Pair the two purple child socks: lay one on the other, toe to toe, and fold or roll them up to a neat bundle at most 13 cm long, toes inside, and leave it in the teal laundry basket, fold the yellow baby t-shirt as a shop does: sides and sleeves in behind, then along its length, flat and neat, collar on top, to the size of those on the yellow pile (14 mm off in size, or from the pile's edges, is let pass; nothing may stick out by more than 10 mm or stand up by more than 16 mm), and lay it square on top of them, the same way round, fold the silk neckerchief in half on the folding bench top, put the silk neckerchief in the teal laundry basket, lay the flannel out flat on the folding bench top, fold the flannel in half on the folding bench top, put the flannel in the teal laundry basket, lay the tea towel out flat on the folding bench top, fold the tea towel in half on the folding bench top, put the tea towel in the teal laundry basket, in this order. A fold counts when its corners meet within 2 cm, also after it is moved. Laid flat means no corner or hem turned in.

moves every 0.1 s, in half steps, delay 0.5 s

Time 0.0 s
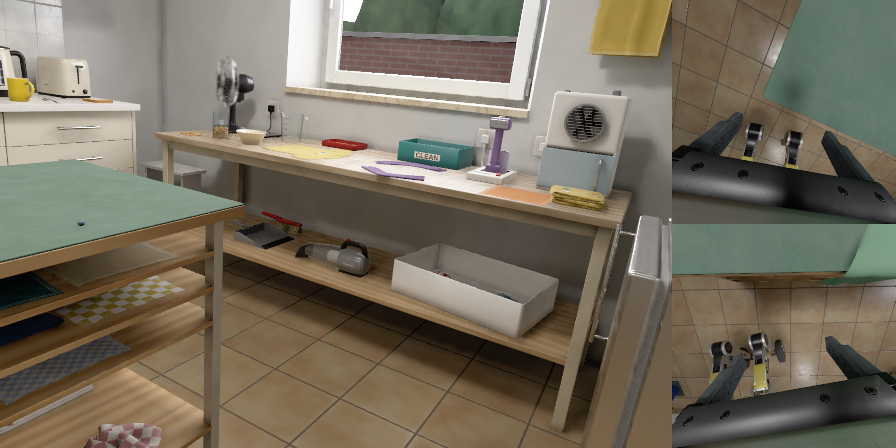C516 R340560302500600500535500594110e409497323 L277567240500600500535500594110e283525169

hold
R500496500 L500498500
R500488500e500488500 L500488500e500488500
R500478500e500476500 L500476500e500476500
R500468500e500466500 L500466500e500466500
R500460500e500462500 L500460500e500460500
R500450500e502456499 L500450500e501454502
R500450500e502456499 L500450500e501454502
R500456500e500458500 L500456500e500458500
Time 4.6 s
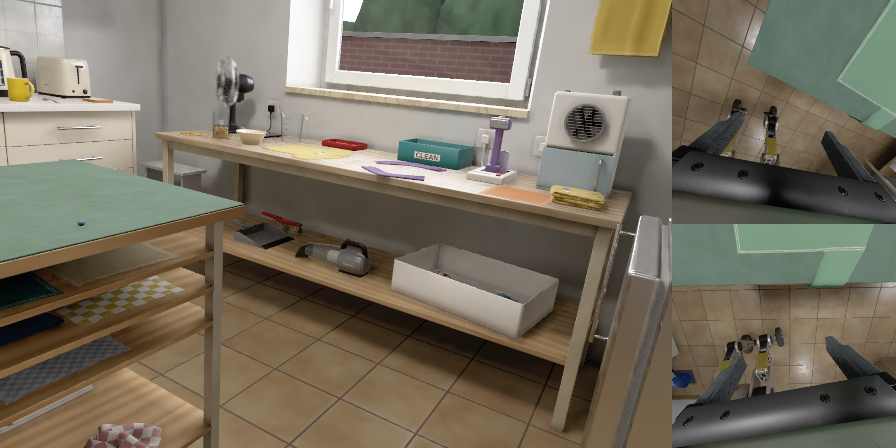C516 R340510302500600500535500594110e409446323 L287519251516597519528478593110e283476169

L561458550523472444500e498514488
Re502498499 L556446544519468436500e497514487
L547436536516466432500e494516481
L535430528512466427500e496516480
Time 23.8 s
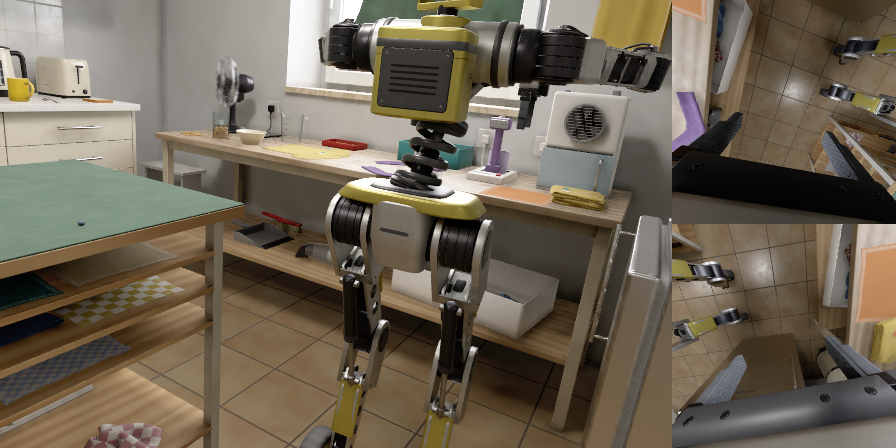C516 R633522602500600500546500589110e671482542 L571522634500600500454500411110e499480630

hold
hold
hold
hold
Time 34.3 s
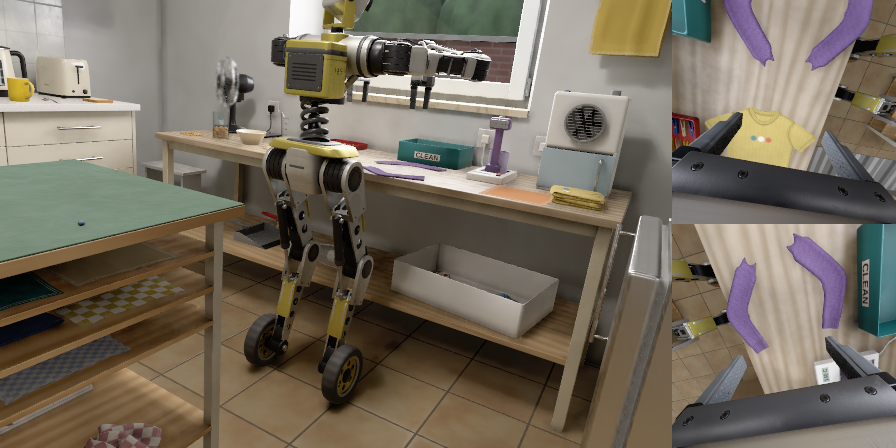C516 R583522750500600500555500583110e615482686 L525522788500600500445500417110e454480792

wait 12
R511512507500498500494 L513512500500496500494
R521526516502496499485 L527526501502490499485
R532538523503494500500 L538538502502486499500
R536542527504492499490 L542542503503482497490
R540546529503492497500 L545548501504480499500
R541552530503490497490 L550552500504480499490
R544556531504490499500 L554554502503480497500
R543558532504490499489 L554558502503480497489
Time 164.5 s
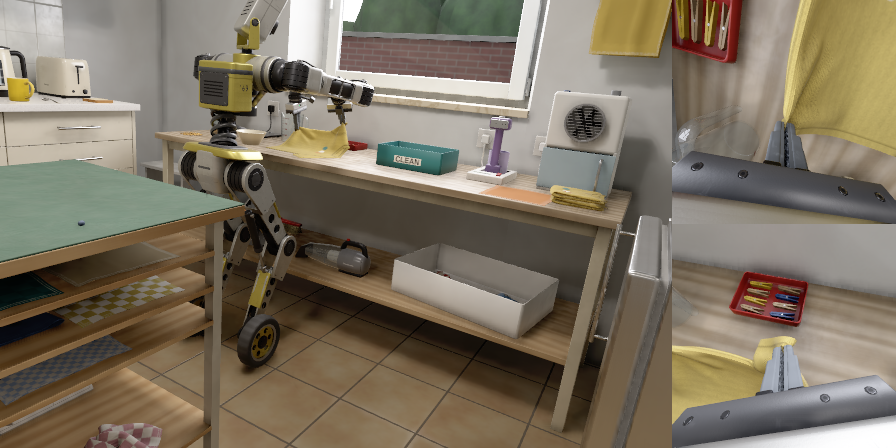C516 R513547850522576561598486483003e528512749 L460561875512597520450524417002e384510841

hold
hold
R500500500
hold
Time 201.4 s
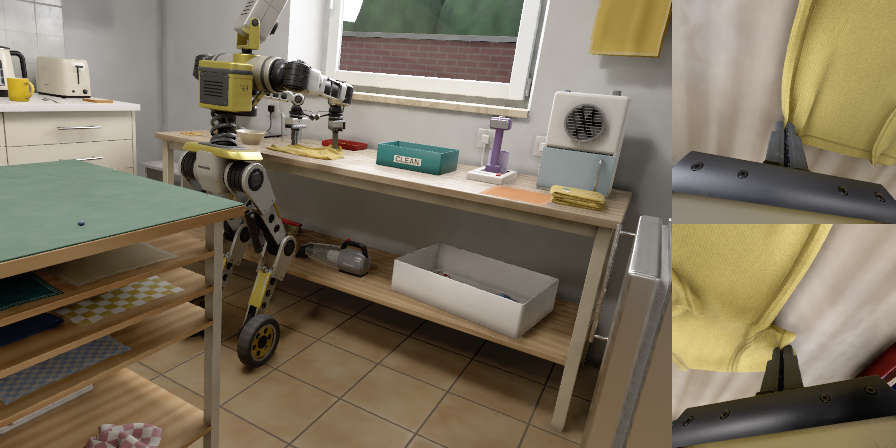C516 R507578841507600504480498598003e509515767 L458582858500600499447499416003e389517839

R492470481504512502500 L495488491
R489472481504512502500 L494490490503500497500
R488474479503512500500 L494490490503500497500
R488478479503514500500 L494490490503500497500
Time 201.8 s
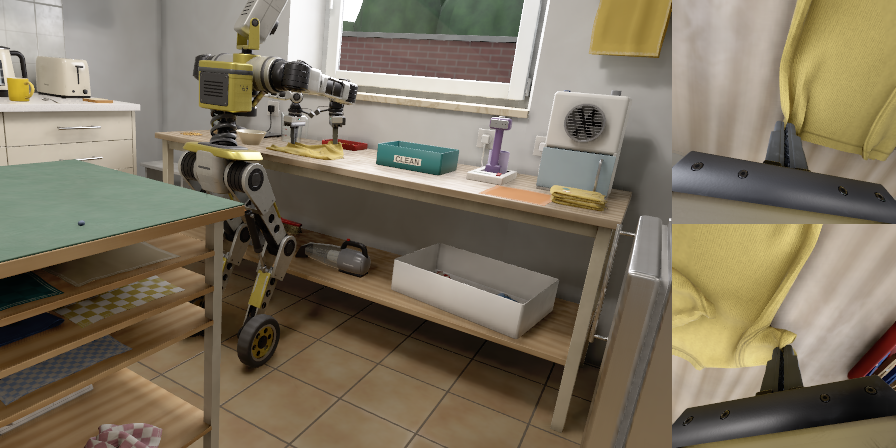C516 R506572839505600506487495599003e513513765 L457579856501600501446501416003e386516840

R486482475506516500500 L492492488503500497500
R484486472506518500500 L492494488505500496500
R481486469506518500500e520492480 L491494487506500498500
R480488467504520499500 L491494487506500498500
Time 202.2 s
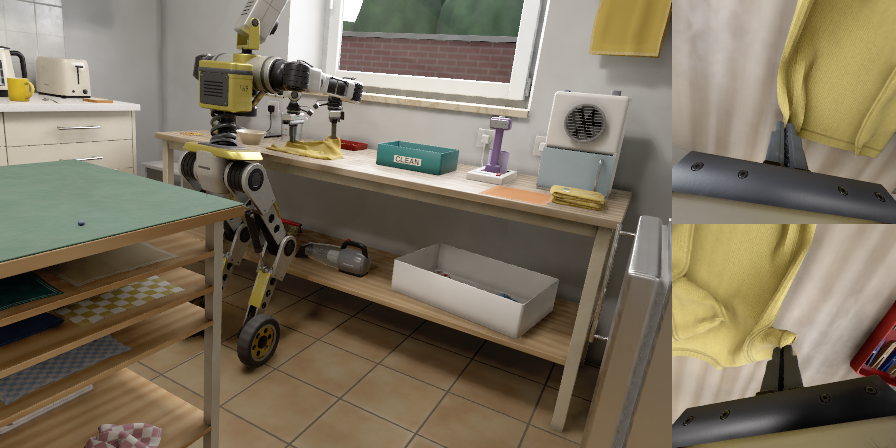C516 R503565834506600508497492600003e519511760 L455576854502600504447504416003e383515840

R480488467506520500500 L491494487507500496500
R483492470506518500500 L492496488506500495500
R488494476504514499500 L495498491
R491496484503510500500 L496500495502500499500
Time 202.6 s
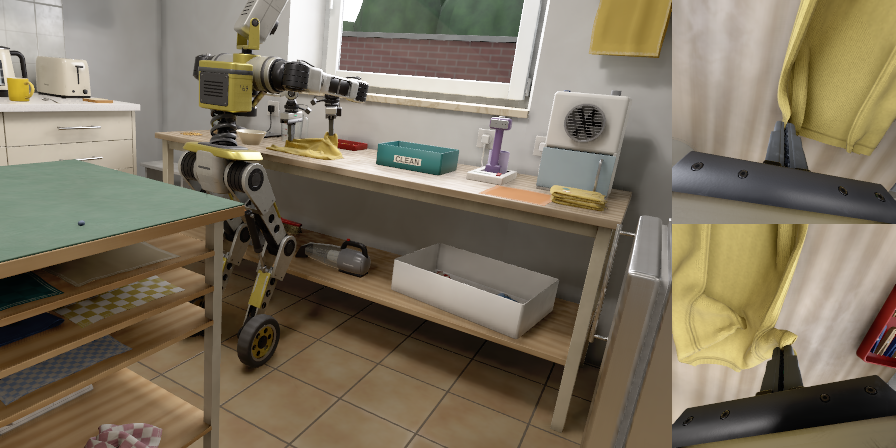C516 R500562829507599511509488599003e523510755 L454575851504600507447508416002e380514841

R496498493 L497500497
hold
hold
hold
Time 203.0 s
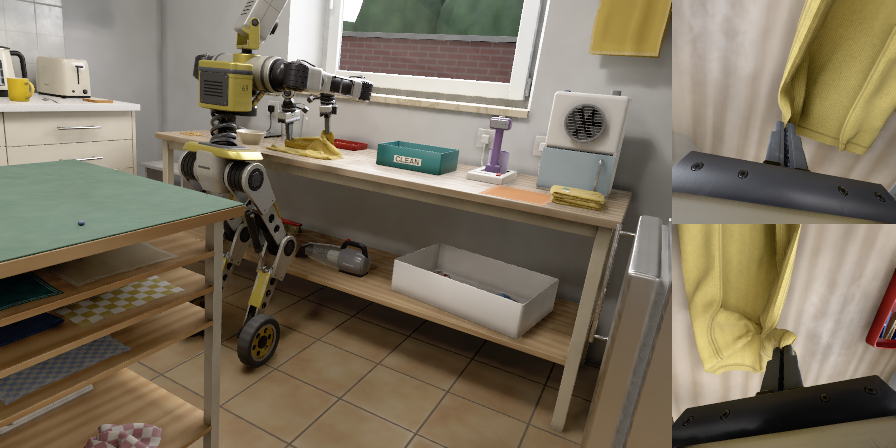C516 R496560822509599515521484596003e527510751 L452574849507599511447513416002e376514841

hold
R495502494502506499500 L500500497502500499500
R491504487504514499500 L498500494503500497500
R489506481506520500500 L494502492506500498500
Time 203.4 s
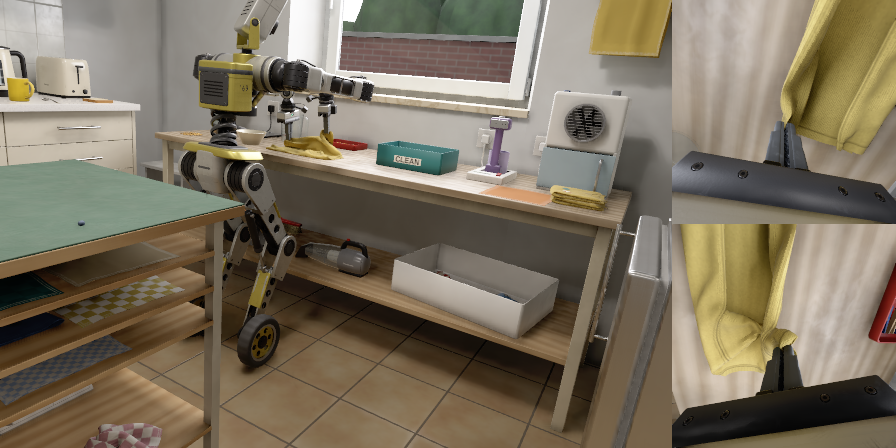C516 R496560821509598515523483596003e527510751 L452574849507599511447513416002e376514841

R486506478507524502500 L492502491506500498500
R486508475508528504500 L494504490505500496500
R485510473508528504500 L492504488506500495500
R484514475508530504500 L492504488507500496500
R484514475508530504500 L491504489507498496500
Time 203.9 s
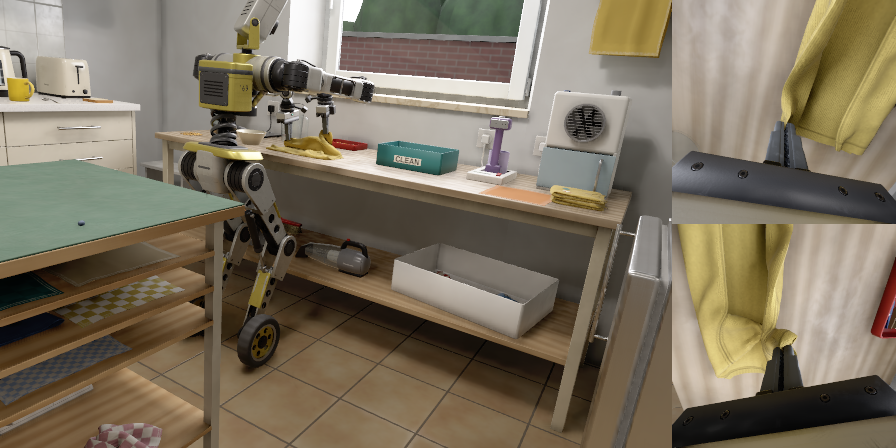C516 R494561819510598517532481593003e528511750 L451574847509599514447516417002e375514841

R485514476508528504500 L494506490506500495500
R488514476508526504500 L494506490505500496500
R489516481507526502500 L494506492506500498500
R489520481507528502500e502512493 L494508492506500498500
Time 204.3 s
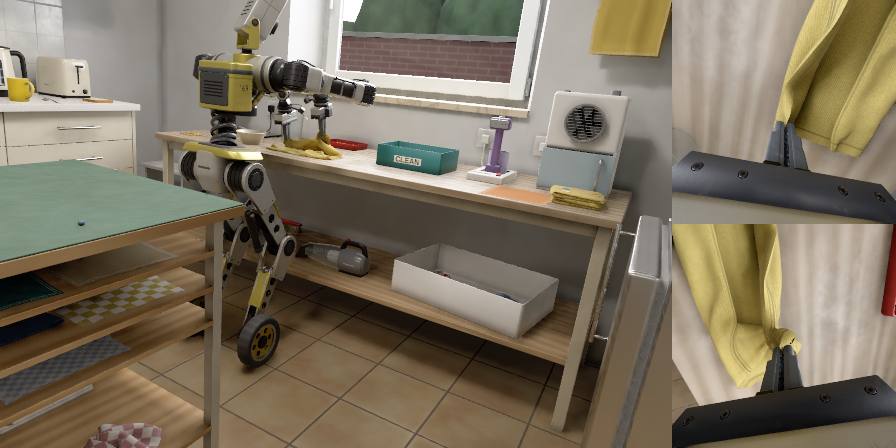C516 R491563814512597520551476583003e529513746 L450575845512598518448522418002e372515841

R487524482507528502500e500514494 L495512491505500496500
R490526482507528502500e497518497 L494514490505500496500
R490528482506528500500 L495514491506500498500
R490528482507526499500 L494514492506500498500
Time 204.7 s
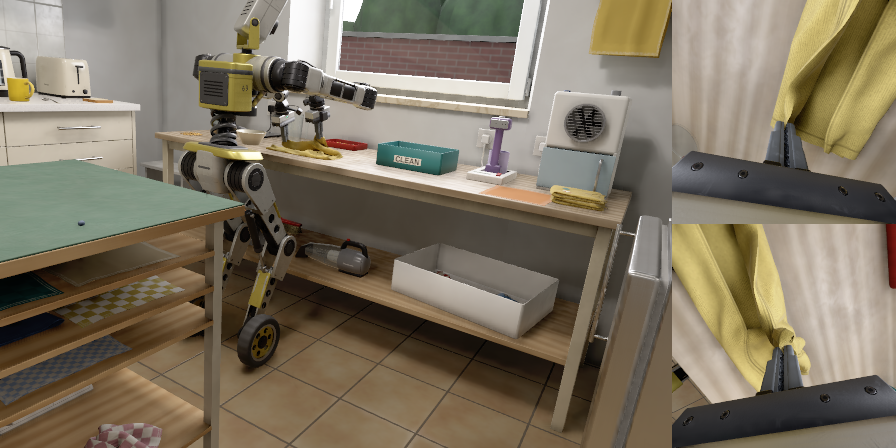C516 R488566808515596524569472567003e530517744 L448576843514596523449527419002e369516841

R490528485506524500500 L495514494
R492524488504520499500 L495512494503500497500
R495516491503514500500 L496510495
R498510494503510500500 L497506497502500499500
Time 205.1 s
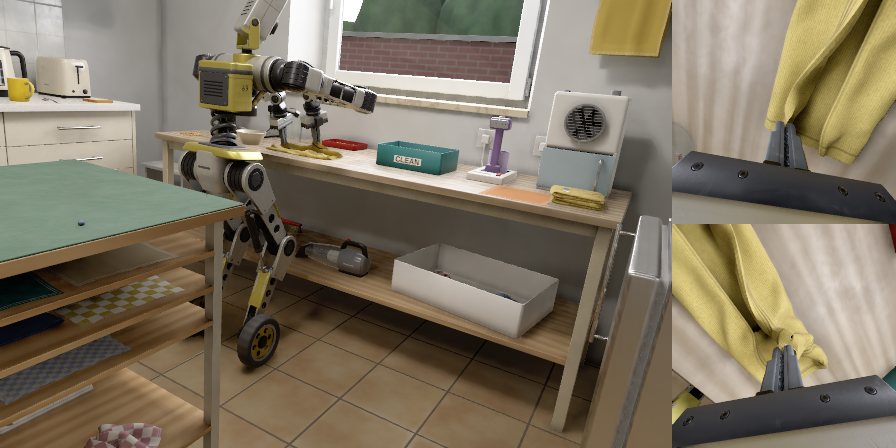C516 R485572804520595525581470550003e530520743 L447579841517595527449531420002e368518840

hold
hold
hold
R500500500
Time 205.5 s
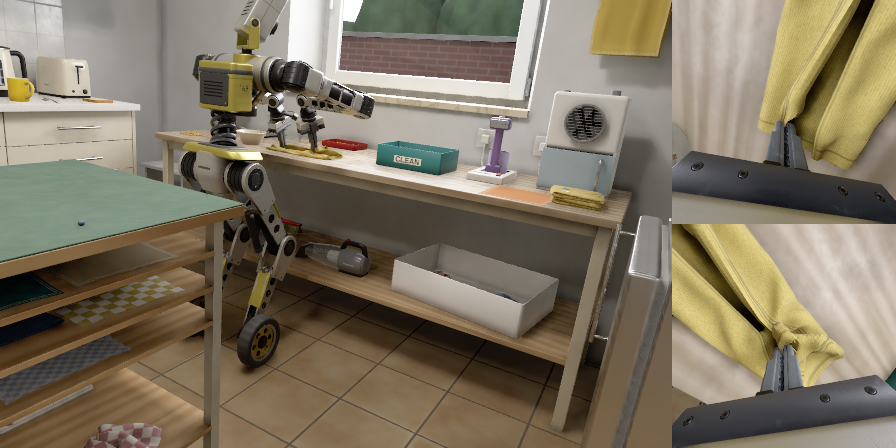C516 R484576802523594525587468539003e528525743 L446581840518594528450534420002e366519840

hold
R497500500 L500500503
R497496500500500497500 L501498504
R496494498502500496500 L501496507
R493494498502502496500 L502494509
R493494498500502494500 L502494509
R493494498500500494500 L502496509
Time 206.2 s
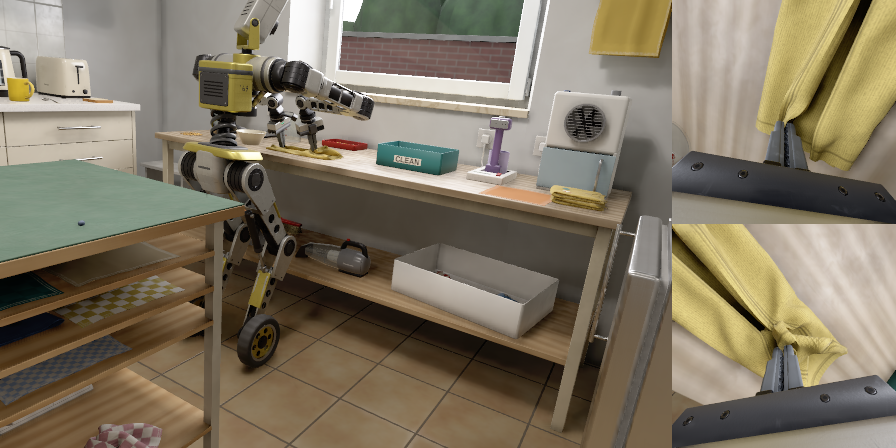C516 R484577802524594526587468537003e528525743 L446581840518594529450534420002e366519840

R493498498502500496500 L502498509
R492502499502500496500 L501500507
R493506498499500496500 L500504506e503496500
R495508497499498496500 L500508506e500498500
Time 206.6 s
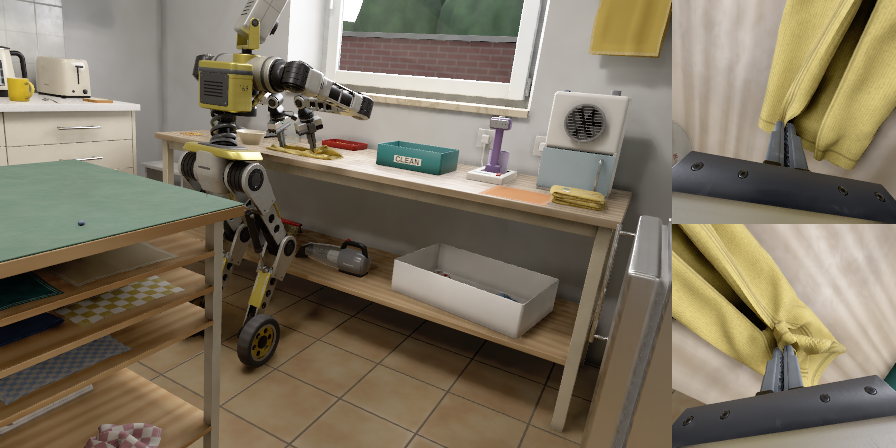C516 R483576801527593526587465536003e527525745 L446580841518594529450534420002e366519840

R495510497500498494500 L501508504
R493510498500498494500 L500508503
R493508498500498497500 L500508503
R496506498 L500506503
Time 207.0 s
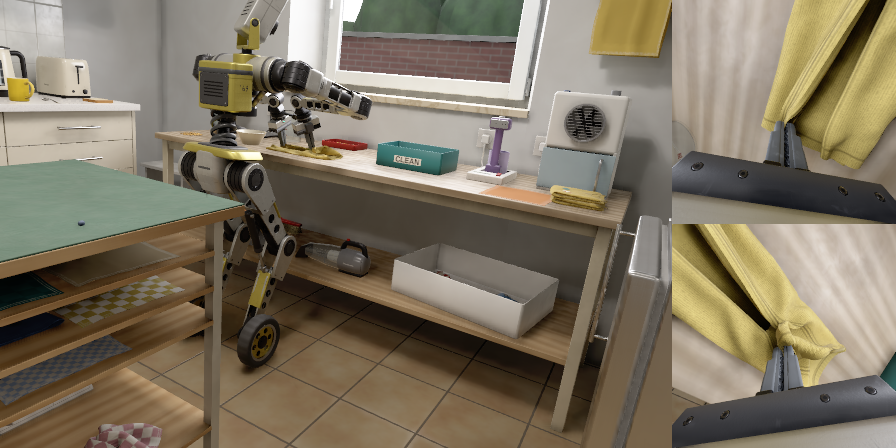C516 R481576801530592527585462536003e525525747 L447580843518594529450534420002e366518840

L500504500
R500502500 L500502500
hold
R500500500499500498500
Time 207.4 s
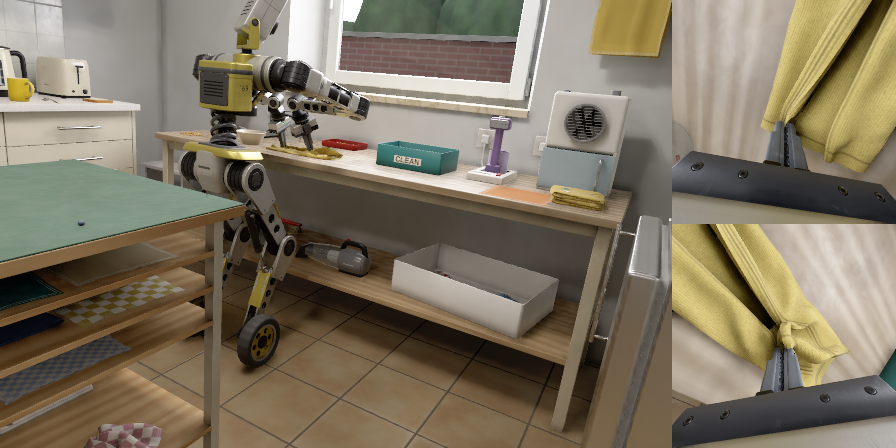C516 R480578800532591527583459537003e524526749 L447582844518594529450534420002e366518840

hold
hold
R497498500498498504510 L500502500498500501500
R493496498494498508521 L500504500495500504500
